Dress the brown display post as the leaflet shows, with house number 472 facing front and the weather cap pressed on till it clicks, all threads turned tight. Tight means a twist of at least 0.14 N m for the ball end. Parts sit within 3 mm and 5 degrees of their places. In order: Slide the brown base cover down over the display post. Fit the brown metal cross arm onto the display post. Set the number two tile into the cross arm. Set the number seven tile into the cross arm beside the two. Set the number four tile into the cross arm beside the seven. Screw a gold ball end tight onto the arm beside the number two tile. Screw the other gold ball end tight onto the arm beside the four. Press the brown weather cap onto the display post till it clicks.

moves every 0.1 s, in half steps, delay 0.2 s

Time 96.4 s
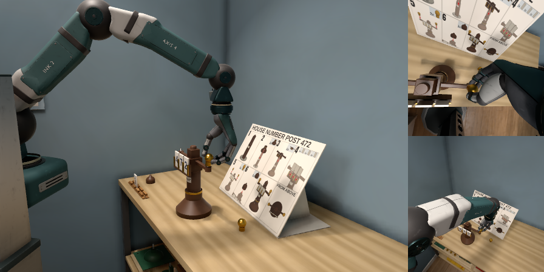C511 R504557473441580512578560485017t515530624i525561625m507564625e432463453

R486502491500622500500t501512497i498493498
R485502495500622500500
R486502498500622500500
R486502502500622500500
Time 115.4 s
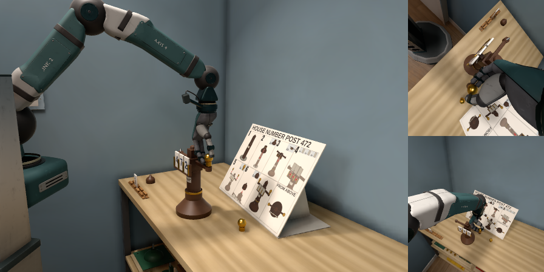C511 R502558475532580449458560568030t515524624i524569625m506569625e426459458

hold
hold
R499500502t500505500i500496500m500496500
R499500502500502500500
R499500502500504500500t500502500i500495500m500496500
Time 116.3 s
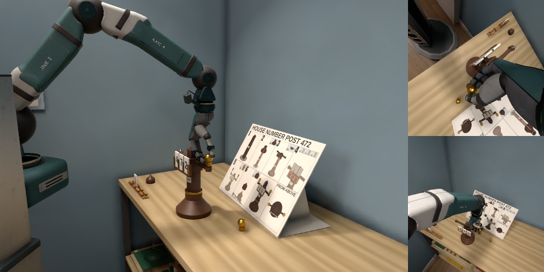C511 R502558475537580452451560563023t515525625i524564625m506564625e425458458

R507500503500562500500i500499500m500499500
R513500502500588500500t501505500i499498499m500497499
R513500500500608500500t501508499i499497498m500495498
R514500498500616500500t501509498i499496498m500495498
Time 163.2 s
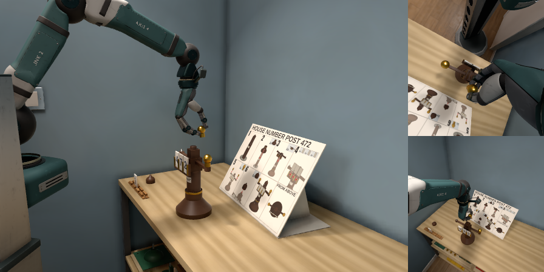C511 R494540500559579515423561481017t514529624i524561626m506562626e411451460

R447554554500478500500
R474550527500488500500
R491534509
hold
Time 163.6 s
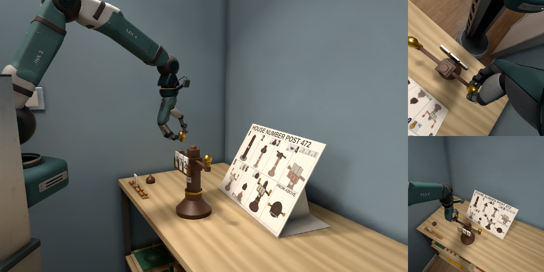C511 R478549516555579527429561465017t514529624i524561626m506562626e407450465

hold
hold
R502504501499500502500
R505510504
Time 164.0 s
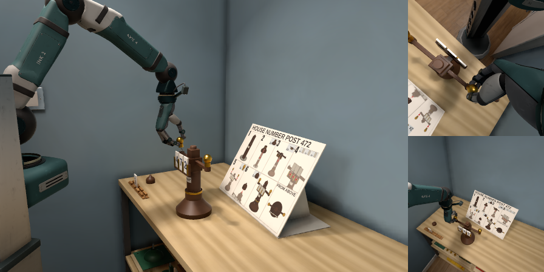C511 R477553517554579528430561464017t514529624i524561626m506562626e407451467

R503514504499498502500t502512497i499492497m500492496
R499512502
R498512499
R498510499
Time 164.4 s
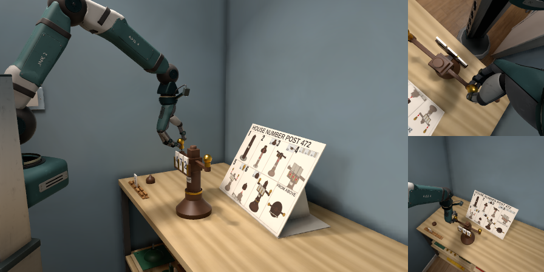C511 R478555518553580528429560463017t514529624i524561626m506562626e409452468

hold
hold
hold
R502500501500524500500
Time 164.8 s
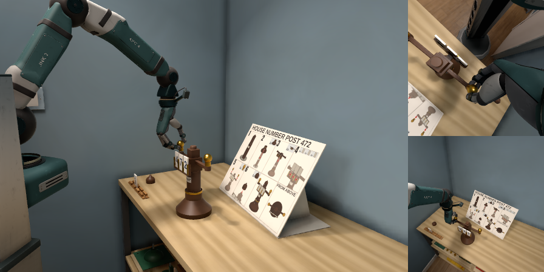C511 R477557518553580528429560462017t515528625i524560625m507561625e409453468

R503500504500554500500
R503500508500584500500
R501500512500606500500
R506500512500616500500
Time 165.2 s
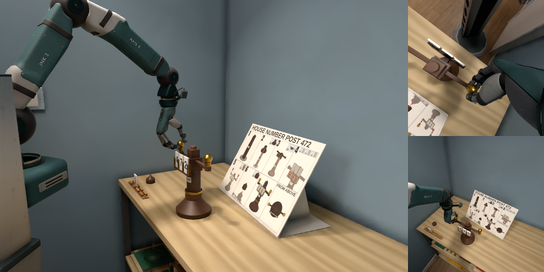C511 R477557518557580518424560476017t515528625i524560625m506561625e410453469

R508500511500620500500
R509502509500620500500
R512502508500620500500
R513502504500620500500
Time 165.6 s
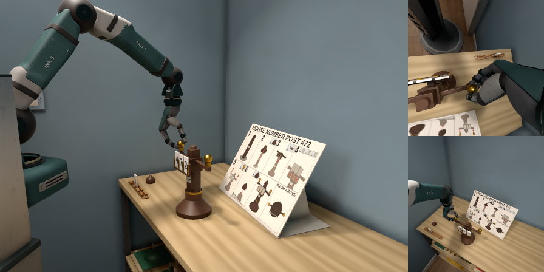C511 R478557519553580471429560537017t515529625i524561625m506562625e413457474

R515502501501620498500
R514500498500620500500
R515502496500620500500
R514502494500620500500
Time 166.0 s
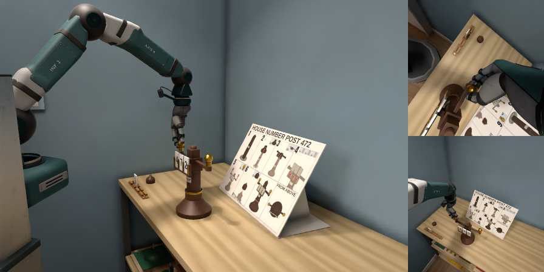C511 R479557519513580441483560578017t515528625i524560625m507561625e419461476

R513500491500620500500
R510500489500620500500
R508502488501618498500
R504500487501618498500
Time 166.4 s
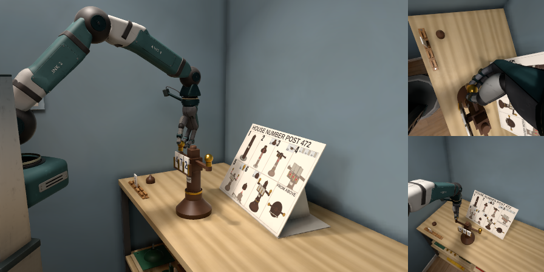C511 R480557518463579452548561563017t515528625i524560625m507561625e422463475

R502500486500618500500
R500500487500618500500
R497500488500618500500
R494500488500620500500
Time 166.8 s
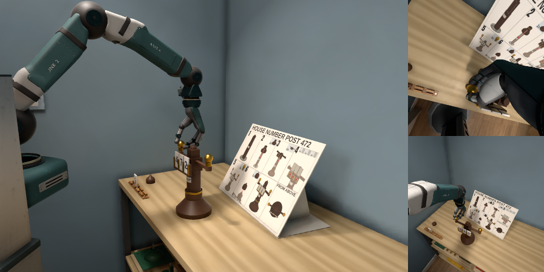C511 R480557517440580497580560504017t515528625i524560625m507561625e421460470

R491500491500616500500
R490500493500600500500
R491502496500578500500
R496502498499544502500
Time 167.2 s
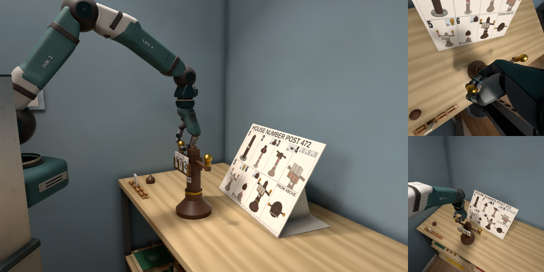C511 R480557517458580543556560443017t515528625i524560625m507561625e417456466

R500500500499516502500
hold
hold
R499502502500498500500t501510497i499495498m500495498
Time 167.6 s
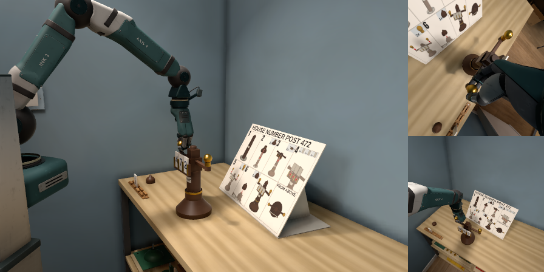C511 R479557517476580555531560426017t515528625i524560625m507561625e414454465

R499502502500496500500t500503499i500498499m500498499
R502500501500490500500t500499500i500501500m500501500
R502500501500482500500t500497500i500504500m500504500
R505500503500462500500t500496500i500505500m500506500
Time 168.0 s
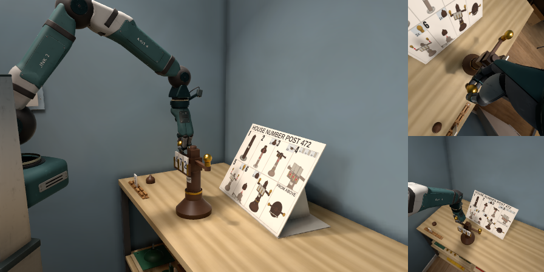C511 R479557517476580555532560427018t515527625i524560625m507561624e414454466

R507500503500440500500t500496499i500508500m500507500
R508500506500414500500t500499500m500505501
R508500511500394500500t500501500i499503500
R507500512501386498500
